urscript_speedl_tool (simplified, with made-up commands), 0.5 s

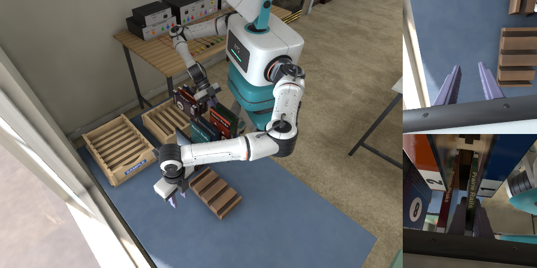R 94 809 779, 50 65 -58, 76 -1 65, 14. L -86 765 344, 0 100 0, 65 0 76, 38. Base. Camera 1693, -1 77 64, 100 1 0

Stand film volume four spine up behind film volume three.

right: speedl(in_tool([-0.071, 0.002, -0.061, 0.00, 0.00, 0.00]), a=5)
right: rq_move(236)
left: speedl(in_tool([0.000, 0.000, 0.000, 0.00, 0.00, 0.00]), a=5)
left: rq_move(179)
set_base([0.000, 0.000, 0.000])
